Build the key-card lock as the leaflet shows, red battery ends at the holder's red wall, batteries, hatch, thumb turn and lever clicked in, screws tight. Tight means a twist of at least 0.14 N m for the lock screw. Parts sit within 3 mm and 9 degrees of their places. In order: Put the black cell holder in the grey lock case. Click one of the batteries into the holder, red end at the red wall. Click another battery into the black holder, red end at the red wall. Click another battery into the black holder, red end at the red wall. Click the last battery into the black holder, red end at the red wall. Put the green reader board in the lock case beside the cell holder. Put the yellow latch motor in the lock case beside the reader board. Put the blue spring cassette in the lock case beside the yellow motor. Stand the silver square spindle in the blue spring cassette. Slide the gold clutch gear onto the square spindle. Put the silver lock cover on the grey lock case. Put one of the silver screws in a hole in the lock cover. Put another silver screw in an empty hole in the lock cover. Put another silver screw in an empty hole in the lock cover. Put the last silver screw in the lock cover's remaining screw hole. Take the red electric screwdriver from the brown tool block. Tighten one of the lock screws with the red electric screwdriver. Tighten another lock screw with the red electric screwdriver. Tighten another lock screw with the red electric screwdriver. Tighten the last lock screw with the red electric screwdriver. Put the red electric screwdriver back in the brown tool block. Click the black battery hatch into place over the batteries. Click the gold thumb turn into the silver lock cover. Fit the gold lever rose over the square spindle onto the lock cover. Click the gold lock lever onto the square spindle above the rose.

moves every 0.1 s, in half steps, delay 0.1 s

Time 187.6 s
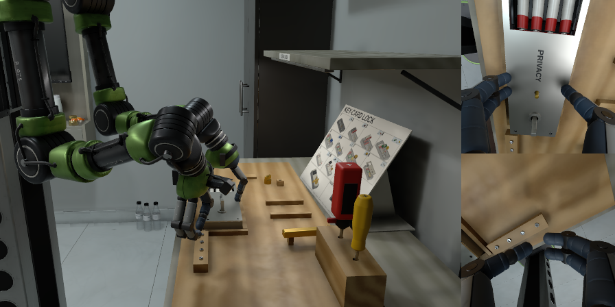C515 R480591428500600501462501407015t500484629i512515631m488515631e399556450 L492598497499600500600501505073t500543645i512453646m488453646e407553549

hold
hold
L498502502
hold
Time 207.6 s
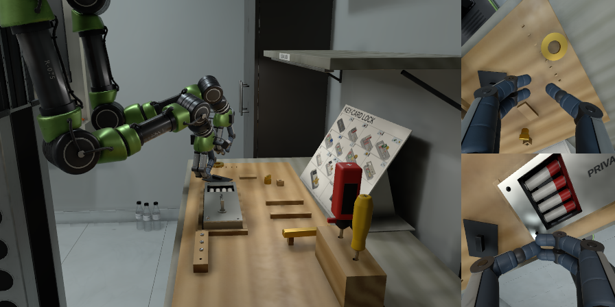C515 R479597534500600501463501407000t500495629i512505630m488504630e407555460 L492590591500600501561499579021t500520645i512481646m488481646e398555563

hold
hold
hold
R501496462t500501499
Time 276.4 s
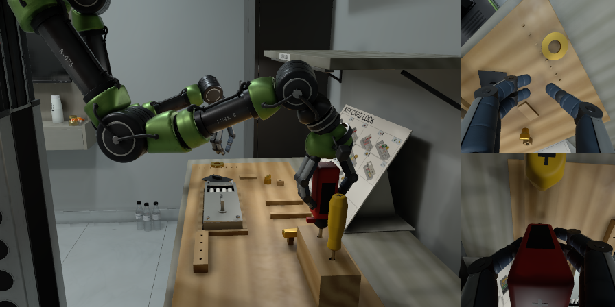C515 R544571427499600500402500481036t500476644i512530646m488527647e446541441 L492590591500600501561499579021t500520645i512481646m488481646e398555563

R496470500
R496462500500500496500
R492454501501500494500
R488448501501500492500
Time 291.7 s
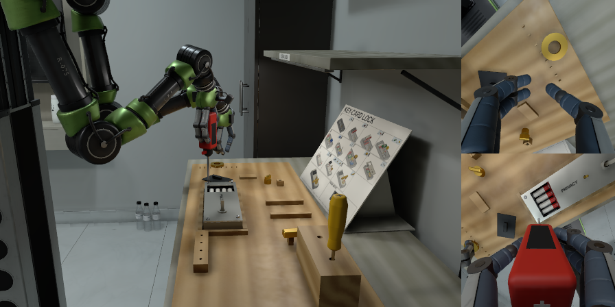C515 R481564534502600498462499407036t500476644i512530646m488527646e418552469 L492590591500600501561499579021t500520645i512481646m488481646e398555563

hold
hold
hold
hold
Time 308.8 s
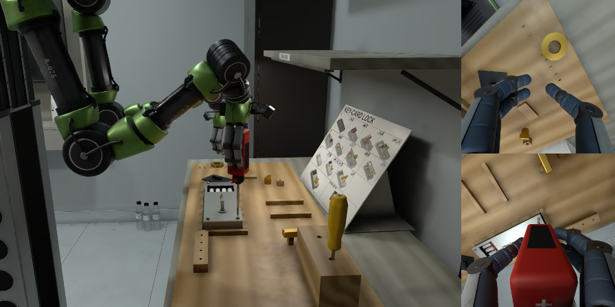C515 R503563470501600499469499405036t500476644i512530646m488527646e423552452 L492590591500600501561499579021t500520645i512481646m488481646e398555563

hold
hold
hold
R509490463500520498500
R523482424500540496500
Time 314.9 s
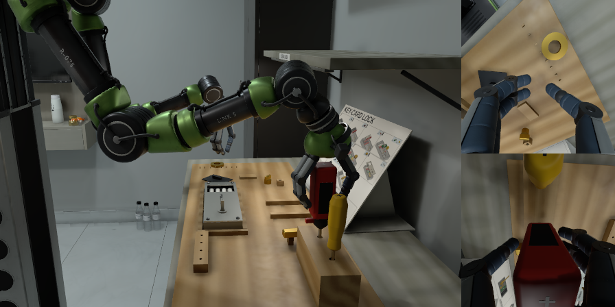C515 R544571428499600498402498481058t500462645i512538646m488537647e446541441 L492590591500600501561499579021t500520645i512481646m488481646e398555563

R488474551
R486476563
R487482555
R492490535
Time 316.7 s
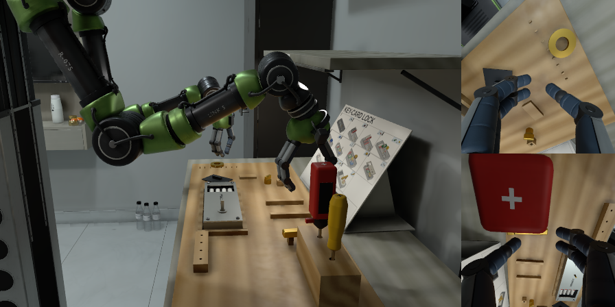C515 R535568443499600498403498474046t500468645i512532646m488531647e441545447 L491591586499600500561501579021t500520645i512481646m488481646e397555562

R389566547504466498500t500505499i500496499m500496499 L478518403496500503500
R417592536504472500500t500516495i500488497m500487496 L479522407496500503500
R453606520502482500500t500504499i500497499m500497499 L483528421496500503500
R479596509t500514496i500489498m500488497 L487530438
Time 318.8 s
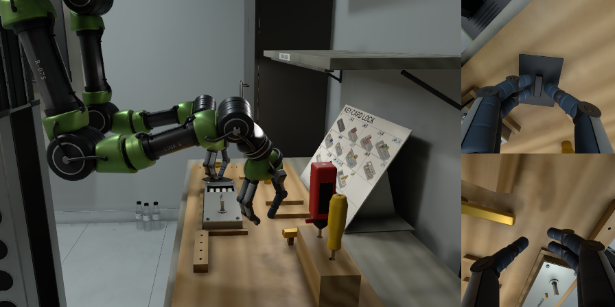C515 R516591451500600500412500453028t500477645i512522647m488522646e416554450 L487605563497600496561505579016t500517645i512484646m488484646e392556561

Lt500495500i500504500m500504500
Lt500495500i500504500m500504500
Lt500495500i500505500m500505500
Lt500493497i500505498m500505498
Lt500486493i500511495m500511495
Lt500479488i500516492m500516492
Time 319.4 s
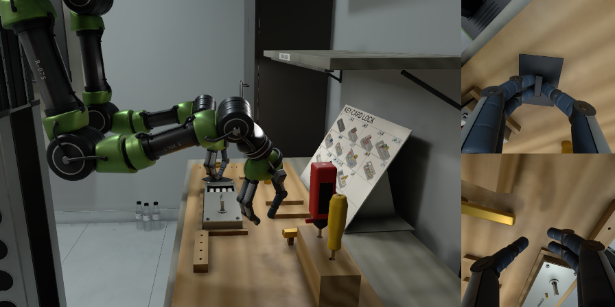C515 R516591451500600500412500453028t500477645i512522647m488522646e416554450 L487604563497600496561505579008t500513646i512488647m488488647e392556561

Lt500480489i500515493m500515493
Li500516493m500516493
hold
hold
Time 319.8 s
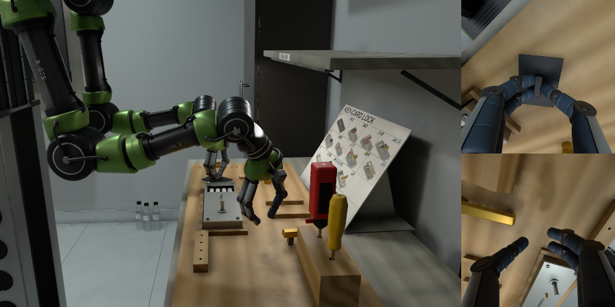C515 R516591451500600500412500453028t500477645i512522647m488522646e416554450 L487605563496600496561506579006t500511644i512488646m488488646e392556561

L498462498501480492500
L497430492500456482500
L496414481497426471500
L495428471492406467500
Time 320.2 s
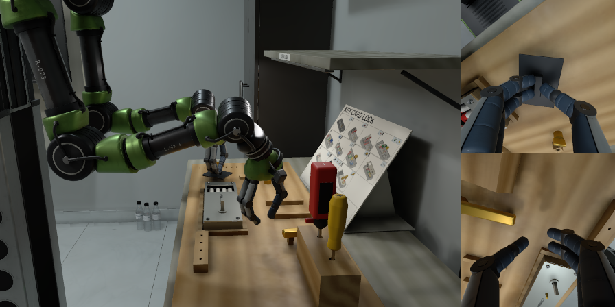C515 R516591451500600500412500453028t500477645i512522647m488522646e416554450 L487598562503600496549502587006t500511644i512488646m488488646e392556561

L496448465483398462500
L498464466475400457500
L496478465467404454500
L496484465459406455500
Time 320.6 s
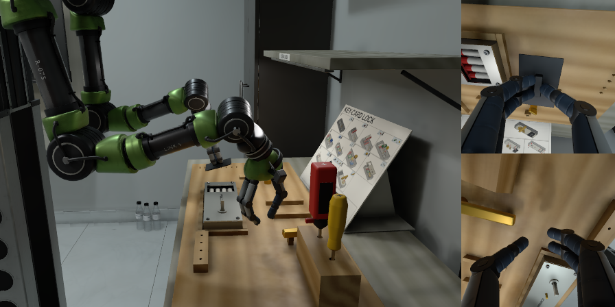C515 R516591451500600500412500453028t500477645i512522647m488522646e416554450 L487589556530595495493508599006t500511644i512488646m488488646e390556561

L496488463449408459500
L498490464440410464500
L499492462433410472500
L501494460426410481500
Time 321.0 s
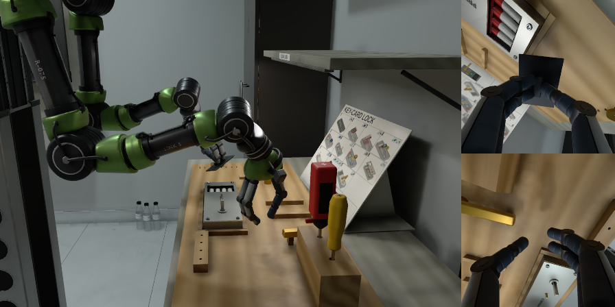C515 R516591451500600500412500453028t500477645i512522647m488522646e416554450 L487587550556583492449542575006t500511644i512488646m488488646e385555563

L501496458422410495500
L501496458421412506500
L503496458421412517500
L503498458424412525500
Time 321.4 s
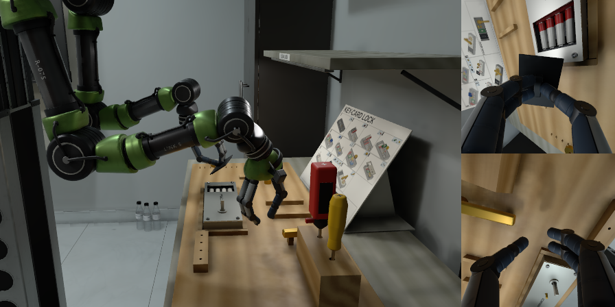C515 R516591451500600500412500453028t500477645i512522647m488522646e416554450 L488586542565575489426566514006t500511644i512488646m488488646e383555563

L503500456431412536500
L503500456438412543500
L503500456448410548500
L505502458455408551500
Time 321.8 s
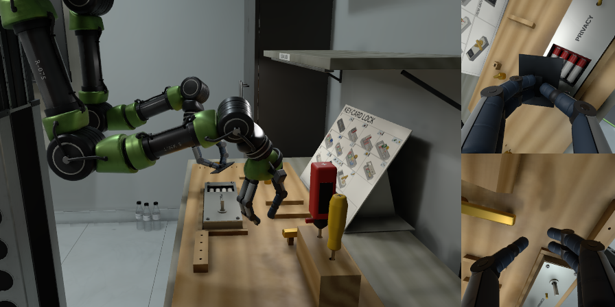C515 R516591451500600500412500453028t500477645i512522647m488522646e416554450 L489586535554583489425543450006t500511644i512488646m488488646e388556562

L505504460465406554500t500482491
L505506462475406555500
L505508462486406553500
L504514464494408550500
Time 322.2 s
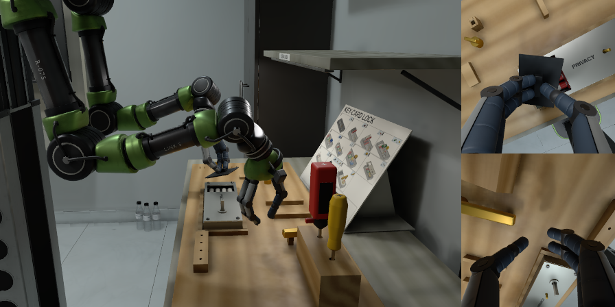C515 R516591451500600500412500453028t500477645i512522647m488522646e416554450 L490588528530595495458509410006t500511644i512488646m488488646e397555560

L504526470503420545500
L501534476507436539500
L500528486507460527500
hold
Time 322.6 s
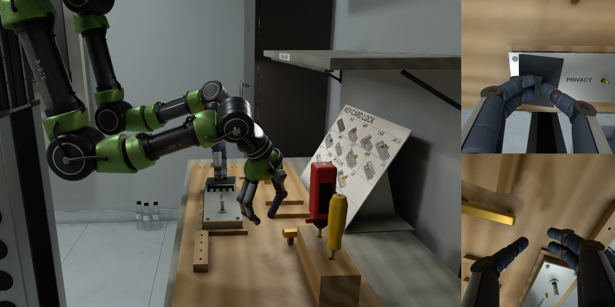C515 R516591451500600500412500453028t500477645i512522647m488522646e416554450 L490593522502600505503505400006t500511644i512488646m488488646e406554558

L498502500502494504500
hold
L498498502
hold
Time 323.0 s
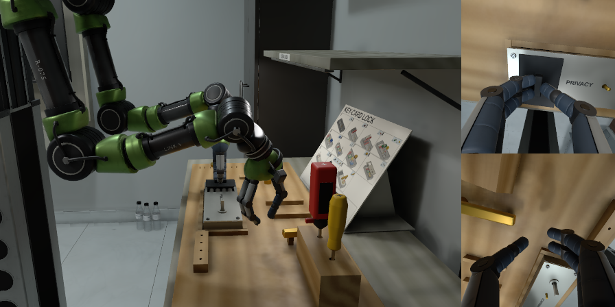C515 R516591451500600500412500453028t500477645i512522647m488522646e416554450 L490593522499600506506506400006t500511644i512488646m488488646e407554557

hold
L498500502
hold
L498500504
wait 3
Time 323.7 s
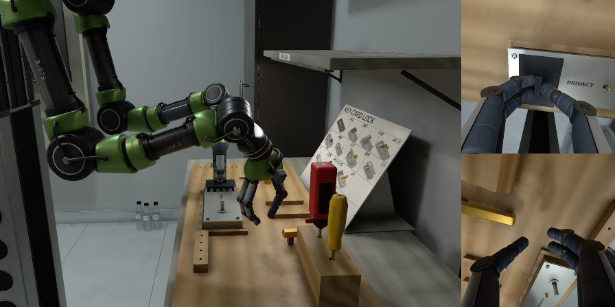C515 R516591451500600500412500453028t500477645i512522647m488522646e416554450 L490594523500600506505506400006t500511644i512488646m488488646e407554557

hold
L500500498502500500500
L500502498504498500500
L500504498
L498508500
L498510500
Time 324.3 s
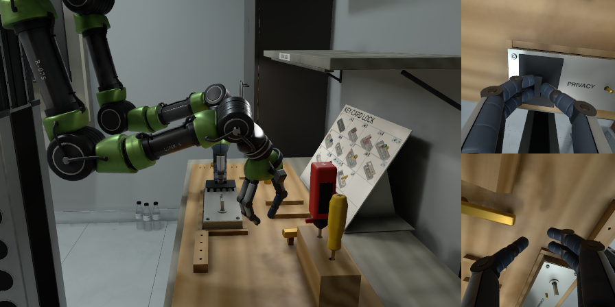C515 R516591451500600500412500453028t500477645i512522647m488522646e416554450 L490594523499600507506507400006t500511644i512488646m488488646e407554557

L498512500
L498510500
L498510502
hold
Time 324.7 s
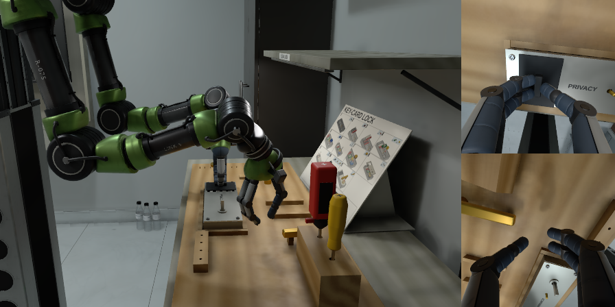C515 R516591451500600500412500453028t500477645i512522647m488522646e416554450 L490596522499600508506508400006t500511644i512488646m488488646e407554557

L498504502
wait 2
L496506502
L496510502t500483492i500517492m500517492
L494516503
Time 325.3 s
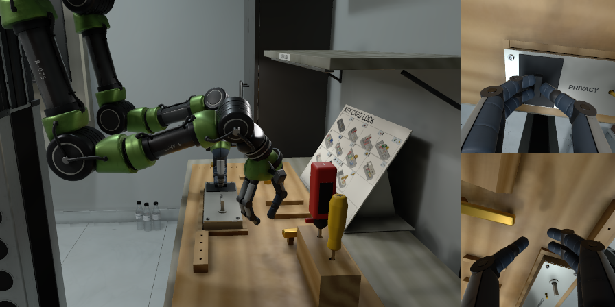C515 R516591451500600500412500453028t500477645i512522647m488522646e416554450 L490597522499600507506507400006t500511644i512488646m488488646e407554557

L492522503
L491524505
L491526505t500481491i500515494m500516494
L491526505
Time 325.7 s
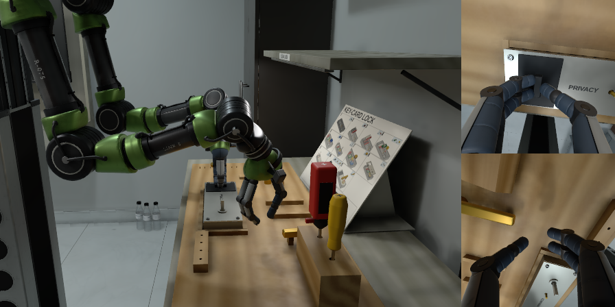C515 R515591451500600500412500453028t500477645i512522647m488522646e416554450 L490597522500600507506507400006t500511644i512488646m488488646e406554557

hold
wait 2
L491528507
L489532507
L489534507
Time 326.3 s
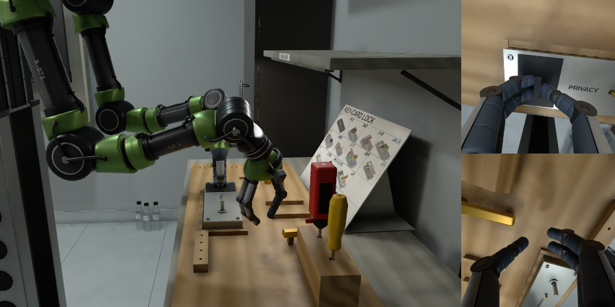C515 R516591451500600500412500453028t500477645i512522647m488522646e416554449 L490597522500600507506507400006t500510643i512488646m488488646e406554557

L489536507
hold
hold
R502500502
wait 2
L487536508
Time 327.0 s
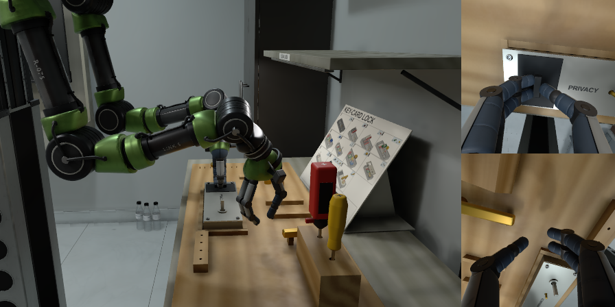C515 R516591451500600500412500453028t500477645i512522647m488522646e416554450 L490598522501600507506507400006t500510643i512487646m488487646e406554557

hold
L489532507t500486494i500512495m500512495
L493518505t500495498i500504499m500504499
L498502502t500501500i500499500m500499500
L498494502t500502500i500498500m500498500
L498490500t500503500i500497500m500498500
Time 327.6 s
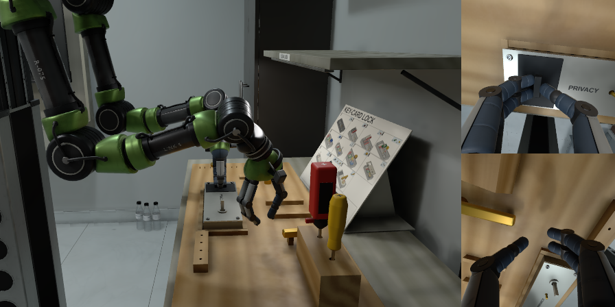C515 R516591451500600500412500453028t500477645i512522647m488522646e416554450 L490598522500600507506507400007t500511643i512487646m488487646e407554557

L498482500
L496474500i500499500m500499500
L496468502t500501500i500499500m500499500
L498468502t500503502m500498501
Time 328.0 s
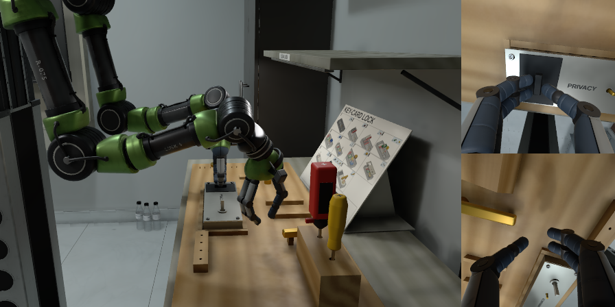C515 R516591451500600500412500453028t500477645i512522647m488522646e416554450 L490595522499600508506508400012t500514643i512484646m488485646e407554557

L500478502t500504502i500499501
hold
hold
L498498500
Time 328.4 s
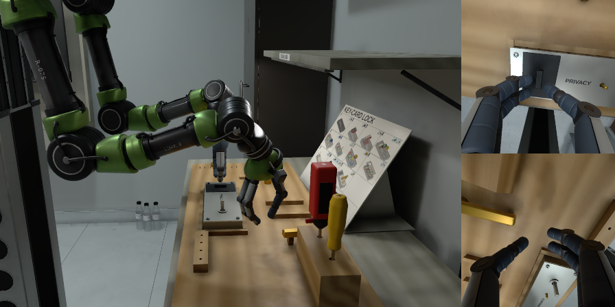C515 R516591451500600500412500453028t500477645i512522647m488522646e416554450 L490591522499600508506508400017t500517645i512483647m488483647e408554557

Lt500501501
hold
hold
L498500500
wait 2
L524500521498484498500
L551502545498468498500
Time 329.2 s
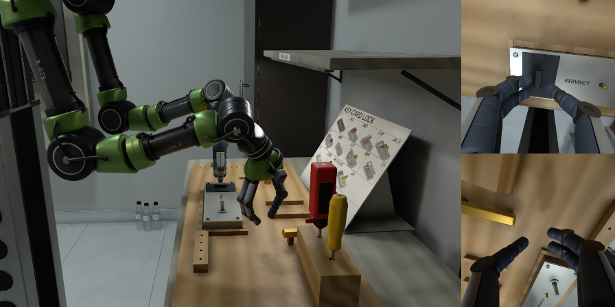C515 R516591451500600500412500453028t500477645i512522647m488522646e416554450 L490591522499600508506508400018t500518646i512483647m488483647e408554557

L580504570498450498500
L596506584498442500500
L606506591498436498500
L607506594498434498500
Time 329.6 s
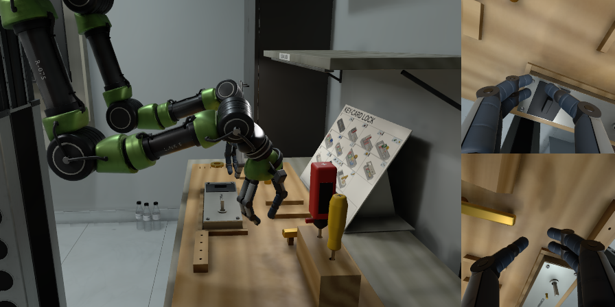C515 R516591451500600500412500453028t500477645i512522647m488522646e416554449 L504592534498600506535506406018t500518646i512483647m488483647e414553558

L604508591500436498500
L596510586500440498500
L582516572500448498500
L566520556500458498500
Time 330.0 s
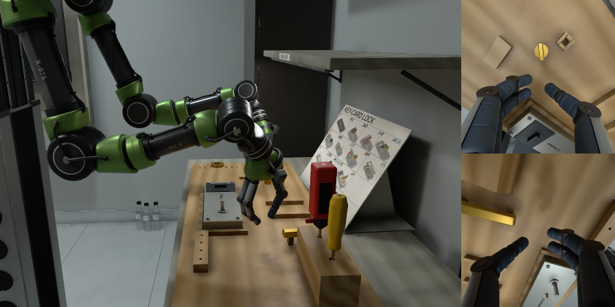C515 R516591451500600500412500453028t500477645i512522647m488522646e416554450 L522594549496600504567506426018t500518646i512483647m488483647e425549561

L538516535500474498500
L518508516
hold
hold
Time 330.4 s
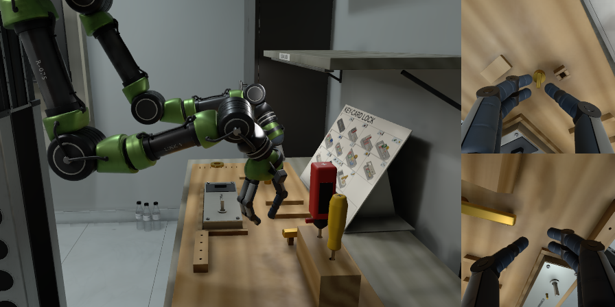C515 R516591451500600500412500453028t500477645i512522647m488522646e416554450 L529596555496600503577505437018t500518646i512483647m488483647e431547562

hold
L496512500
L498524500
L498534500500498500500
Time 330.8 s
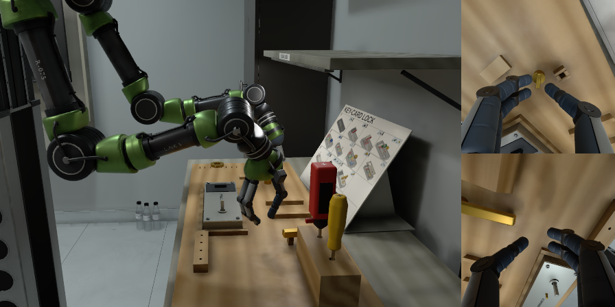C515 R516591451500600500412500453028t500477645i512522647m488522646e416554450 L529597555496600503577505437018t500518646i512483647m488483647e431547562

L498530500
L498522500
L498514500
hold
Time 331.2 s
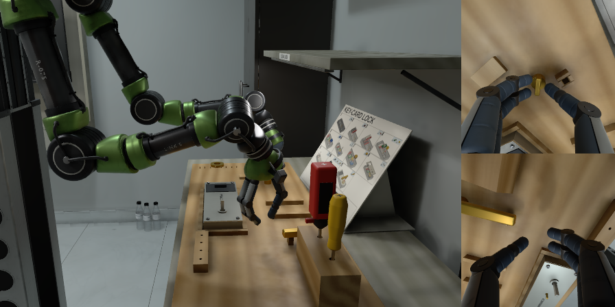C515 R516591451500600500412500453028t500477645i512522647m488522646e416554450 L529602555496600503578505437018t500518646i512483647m488483647e431547562

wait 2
Lt500495500i500505500m500505500
Lt500494500i500506500
Lt500494500m500506500
Lt500494500i500506500m500506500
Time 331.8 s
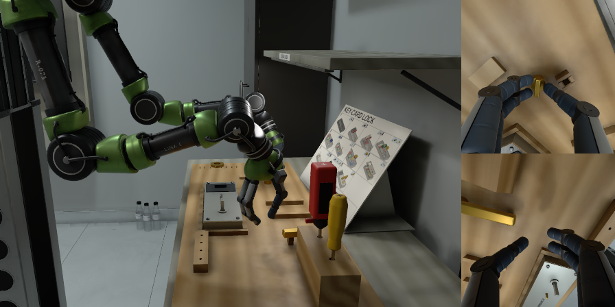C515 R516591451500600500412500453028t500477645i512522647m488522646e416554450 L529603555496600503578505437012t500515646i512486647m488486647e431547562

Lt500494500i500506500m500506500
Lt500494499i500501499m500501499
Lt500493496i500507497m500506497
Lt500480489i500517492m500517492
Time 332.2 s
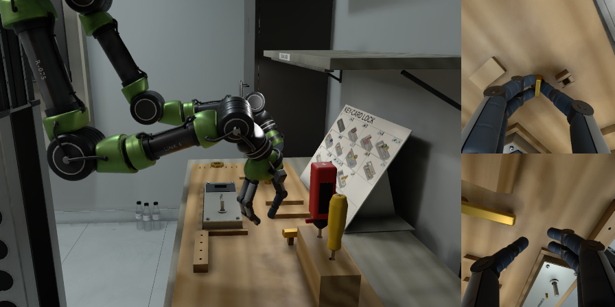C515 R516591451500600500412500453028t500477645i512522647m488522646e416554450 L529603555496600503578505437005t500511647i512488648m488489647e431547562

Lt500470480i500528485m500527486
Lt500466477i500530484m500529484
hold
hold
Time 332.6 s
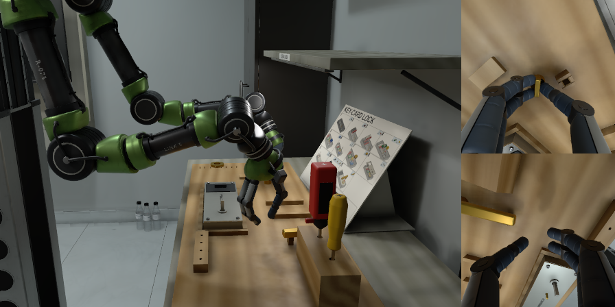C515 R516591451500600500412500453028t500477645i512522647m488522646e416554450 L529603555496600503578505437005t500510646i512488647m488489647e431547562

L491494491500528500500t500468478
L485490478498558502500t500471481i500531482m500530483
L478486465496590502500
L475486459494606499500
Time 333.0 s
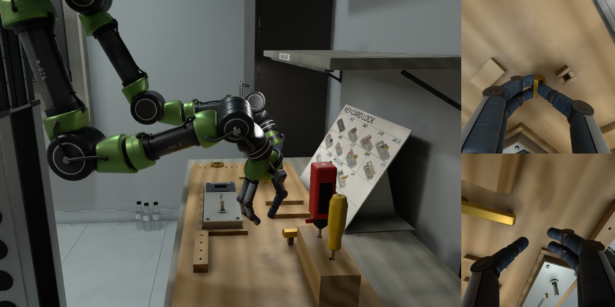C515 R516591451500600500412500453028t500477645i512522647m488522646e416554450 L528602554496600504569505427001t500506643i512488648m488489647e431547562

L471486456495614495500
L469486456497616490500
L469484456498614480500
L467488458502612470500
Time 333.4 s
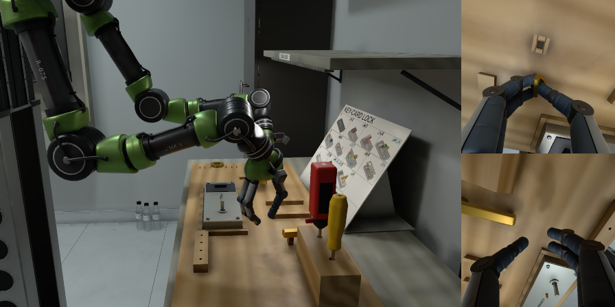C515 R516591451500600500412500453028t500477645i512522647m488522646e416554450 L524600547501600503511503401001t500506643i512488648m488489647e435545562

L467488458505610460500
L467490460508608453500t500472482
L467488458514606451500
L469490458520604452500
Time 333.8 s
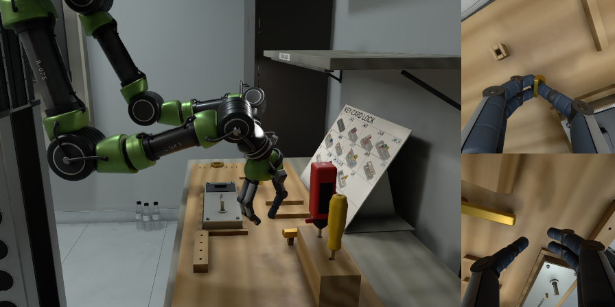C515 R516591451500600500412500453028t500477645i512522647m488522646e416554450 L519598539523597498448511415001t500506643i512488648m488489647e429548559

L469488458528604455500
L469490458534602456500
L469488458539602458500
L469490456543602463500
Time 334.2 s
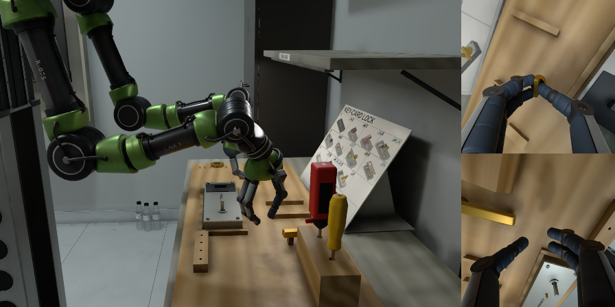C515 R516591451500600500412500453028t500477645i512522647m488522646e416554450 L514596532546588490416540463001t500506643i512488648m488489647e419551557

L469488454548602470500
L469488454552602474500
L471486454557602481500
L471488456558600489500t500473483m500530482
